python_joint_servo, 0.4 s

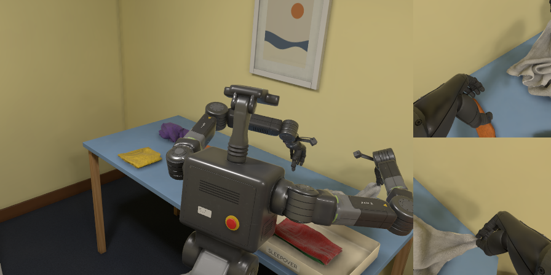R joints 81 55 -64 84 -124 58 -149, 664 -362 918, 20 -1 -98, 98 -2 20, 0, tips 15 38 124, 21 50 126, 4 48 124, -12 47 121, -28 49 109. L joints 111 13 -99 89 67 -74 78, 569 -32 933, 0 0 -100, -100 5 0, 52, tips 15 -13 124, 21 -80 125, 4 -80 125, -12 -81 122, -27 -82 109. Torso joints 208. Base. Camera -958 -515 1721, 78 49 -40, 54 -84 3
right.servo_j([1.417, 0.965, -1.120, 1.466, -2.171, 1.012, -2.593])
right.gripper.move(0.000)
right.move_thumb(0.015, 0.038, 0.124)
right.move_index(0.021, 0.050, 0.126)
right.move_middle(0.004, 0.048, 0.124)
right.move_ring(-0.012, 0.047, 0.121)
right.move_little(-0.028, 0.049, 0.109)
left.servo_j([1.935, 0.221, -1.732, 1.549, 1.169, -1.294, 1.369])
left.gripper.move(0.052)
left.move_thumb(0.015, -0.013, 0.124)
left.move_index(0.021, -0.080, 0.125)
left.move_middle(0.004, -0.080, 0.125)
left.move_ring(-0.012, -0.081, 0.122)
left.move_little(-0.027, -0.082, 0.109)
torso.move(0.208)
base.move(0.000, 0.000, 0.000)

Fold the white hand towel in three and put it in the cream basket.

right.servo_j([1.424, 0.941, -1.124, 1.455, -2.182, 1.015, -2.592])
right.move_thumb(0.019, 0.069, 0.109)
right.move_index(0.019, 0.032, 0.117)
right.move_middle(0.005, 0.041, 0.121)
left.move_index(0.021, -0.081, 0.125)
left.move_little(-0.027, -0.083, 0.109)
base.move(0.000, 0.000, -0.010)
